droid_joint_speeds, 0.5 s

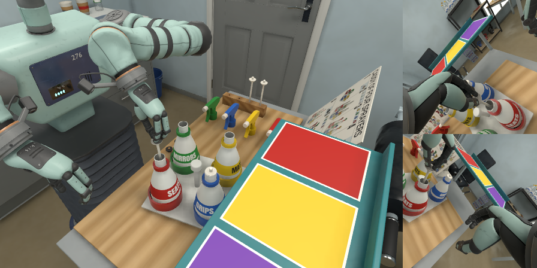R joints 88 91 -63 130 102 -77 73, 454 -232 255, 0 0 -100, 97 26 0, 38, tips 13 14 105, 20 64 105, 5 65 106. L joints 97 29 -59 104 106 -132 135, 474 -40 257, 0 0 -100, -100 0 0, 1, tips 12 -32 105, 20 -46 106, 6 -45 105. Torso joints 233. Base. Camera 792 -306 607, -44 61 -66, 82 57 -2

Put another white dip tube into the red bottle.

[0.00, 0.00, 0.00, 0.00, -0.01, 0.00, 0.00, 0.52, 0.000, 0.000, 0.000, 0.000, 0.000, 0.000, 0.000, 0.000, 0.000, -0.21, -0.04, -0.08, 0.07, -0.27, 0.08, -0.01, 1.00, 0.000, 0.004, 0.001, 0.000, 0.000, 0.000, 0.000, 0.000, 0.000, 0.001, 0.000, 0.000, 0.000]
